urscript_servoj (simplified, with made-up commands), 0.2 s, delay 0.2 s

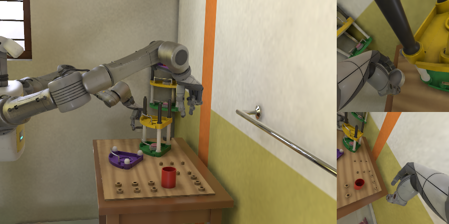R joints 98 72 -71 75 113 -73 -13, 729 -363 341, 0 0 -100, 77 64 0, 17, tips 15 27 134, 17 75 135, 7 47 80, -11 43 71. L joints 72 79 -80 114 52 -72 92, 670 404 86, 0 0 -100, -86 -51 0, 52, tips 13 -16 134, 26 -85 136, 7 -84 136, -11 -45 66. Torso joints 556. Base. Camera 364 -1765 663, 20 95 -22, 98 -20 3
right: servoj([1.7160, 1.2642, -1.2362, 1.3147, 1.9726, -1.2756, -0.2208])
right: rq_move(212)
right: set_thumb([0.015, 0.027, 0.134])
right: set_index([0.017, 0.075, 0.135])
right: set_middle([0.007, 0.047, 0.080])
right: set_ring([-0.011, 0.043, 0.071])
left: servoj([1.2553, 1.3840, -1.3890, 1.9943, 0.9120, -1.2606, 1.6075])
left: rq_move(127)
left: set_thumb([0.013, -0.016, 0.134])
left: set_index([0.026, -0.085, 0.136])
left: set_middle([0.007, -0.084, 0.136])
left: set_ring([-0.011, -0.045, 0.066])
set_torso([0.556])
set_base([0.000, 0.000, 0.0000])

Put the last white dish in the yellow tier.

right: servoj([1.7204, 1.2622, -1.2351, 1.3088, 1.9735, -1.2812, -0.2220])
right: rq_move(214)
right: set_thumb([0.015, 0.028, 0.134])
right: set_index([0.017, 0.074, 0.135])
right: set_ring([-0.011, 0.044, 0.070])
left: servoj([1.4320, 1.4047, -1.3356, 1.9802, 1.0976, -1.4177, 1.5401])
left: rq_move(162)
left: set_thumb([0.013, -0.020, 0.134])
left: set_index([0.026, -0.083, 0.135])
left: set_middle([0.007, -0.082, 0.135])
set_torso([0.553])
